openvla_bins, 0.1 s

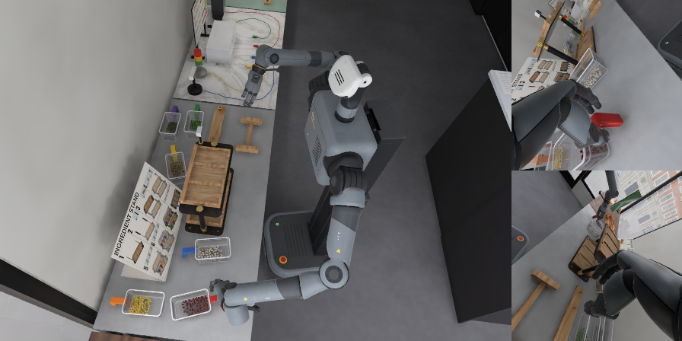R -32 -340 1589, -35 45 82, -22 81 -54, 44, tips 16 16 124, 26 77 125, 6 77 124, -13 41 66. L -139 503 1336, -34 57 75, 25 82 -52, 44, tips 17 -17 124, 26 -77 125, 6 -77 125, -15 -77 121. Base. Camera 1462, 5 -54 -84

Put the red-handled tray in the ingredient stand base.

128 128 128 128 128 128 117 128 128 128 128 128 128 128 128 128 128 128 128 128 128 128 128 128 128 111 128 126 128 128 131 129 128 130 129 128 131 128 128 128 128
